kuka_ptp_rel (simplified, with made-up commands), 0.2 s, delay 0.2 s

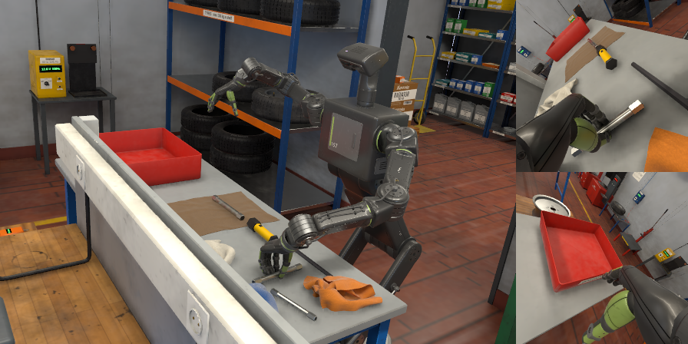R joints 68 105 -42 122 -106 95 -114, 325 -509 1135, 1 0 -100, 65 -76 0, 96, tips 15 -12 123, 21 106 124, 4 106 125, -13 107 122, -28 104 102. L joints 68 41 -70 52 111 -78 -85, 555 278 865, -1 0 -100, -3 100 0, 10, tips 16 -33 125, 21 -58 126, 4 -58 125, -13 -57 122, -28 -54 110. Torso joints 430. Base. Camera 1355 1310 1670, -52 -77 -36, -84 53 8

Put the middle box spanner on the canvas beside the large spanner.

L: PTP_REL {A1 0.29, A2 0.22, A3 0.07, A4 0.53, A5 -0.05, A6 -0.22, A7 0.52}
L: GRIP(0.0)
